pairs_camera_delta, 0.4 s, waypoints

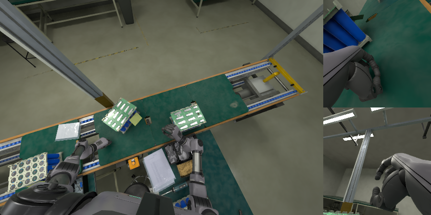R 1 148 718, -90 -26 35, -8 -70 -71, 7, tips 16 31 108, 22 62 109, 5 43 74, -11 40 66, -27 38 59. L -480 334 975, 0 36 93, -70 67 -26, 0, tips 16 -38 108, 21 -51 109, 5 -44 68, -11 -40 60, -27 -38 55. Base. Camera 1829, 0 -36 -93

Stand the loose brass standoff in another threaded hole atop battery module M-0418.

R: grip=+1 thumb thumb_x=+0 thumb_y=+1 thumb_z=+1 index index_x=+0 index_y=+0 index_z=-1 middle middle_x=+0 middle_y=+0 middle_z=-1 ring ring_x=+0 ring_y=+0 ring_z=+0 little little_x=+0 little_y=+0 little_z=+0 | L: position x=+0 y=-3 z=-8 grip=+1 thumb thumb_x=+1 thumb_y=-4 thumb_z=-2 index index_x=+0 index_y=+4 index_z=-3 middle middle_x=+0 middle_y=+0 middle_z=-3 ring ring_x=+0 ring_y=-1 ring_z=-2 little little_x=+0 little_y=-1 little_z=-2 | base forward=+0 left=+0 turn_left=+0.0
